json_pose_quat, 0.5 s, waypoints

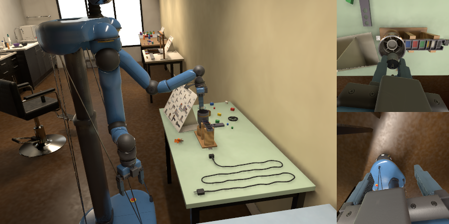R 135 -520 138, 0 0 -100, -82 -58 0, 94. L 614 96 242, 6 -2 -100, -19 -98 0, 27. Base. Camera 202 -1451 886, 11 91 -40, 99 -14 -5
{"right": {"position": [0.135, -0.520, 0.138], "rotation": [0.000, -0.888, 0.460, 0.001], "gripper": 0.094}, "left": {"position": [0.614, 0.096, 0.242], "rotation": [0.005, 0.995, -0.096, 0.031], "gripper": 0.027}, "base": [0.000, 0.000, 0.000]}

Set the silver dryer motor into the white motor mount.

{"left": {"position": [0.629, 0.097, 0.238], "rotation": [0.002, 0.996, -0.087, -0.004], "gripper": 0.000}, "base": [0.000, 0.000, 0.001]}
